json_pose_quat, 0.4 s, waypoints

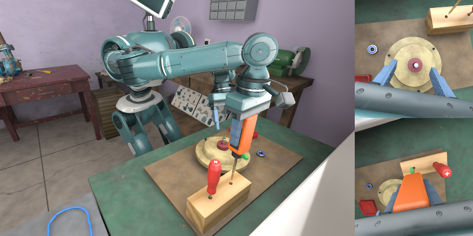R 609 -301 1008, 0 0 -100, -30 -95 0, 42. L 505 -117 919, 35 -27 -90, -62 -78 0, 72. Base. Camera 709 -710 1272, -52 71 -48, 80 59 1
{"right": {"position": [0.609, -0.301, 1.008], "rotation": [0.001, 0.989, -0.151, 0.001], "gripper": 0.042}, "left": {"position": [0.505, -0.117, 0.919], "rotation": [0.073, 0.920, -0.320, 0.215], "gripper": 0.072}, "base": [0.000, 0.000, 0.000]}

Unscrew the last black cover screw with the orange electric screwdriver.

{"right": {"position": [0.608, -0.301, 1.009], "rotation": [0.002, 0.988, -0.152, 0.002], "gripper": 0.032}, "left": {"position": [0.508, -0.133, 0.897], "rotation": [0.074, 0.919, -0.320, 0.217]}}
